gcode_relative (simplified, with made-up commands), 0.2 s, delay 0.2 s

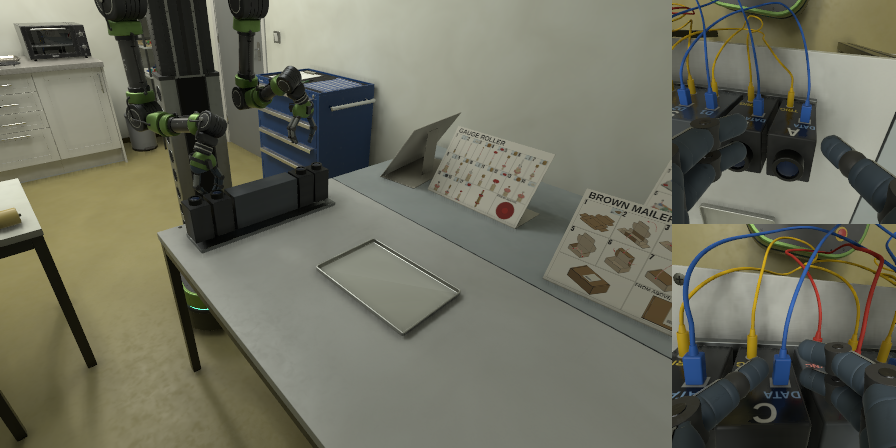R 404 -113 850, 0 12 -99, -28 95 12, 22, tips 0 -20 145, 12 19 147, -12 19 147. L 347 294 956, 13 -14 -98, -7 99 -15, 55, tips 0 37 145, 12 -35 147, -12 -35 146. Base. Camera 1684 -465 1479, -70 49 -51, 56 83 3

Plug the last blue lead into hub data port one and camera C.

T1 G91 G1 X-6.2 Y-30.5 Z26.5 A0.9 B-0.8 C0.0 S48.0
T1 M100 (thumb) 0.0 -14.5 0.0
T1 M100 (index) 0.0 13.8 0.0
T1 M100 (middle) 0.0 14.2 0.0
T2 G91 G1 X-5.5 Y19.9 Z10.0 A-0.1 B0.8 C0.0 S59.0
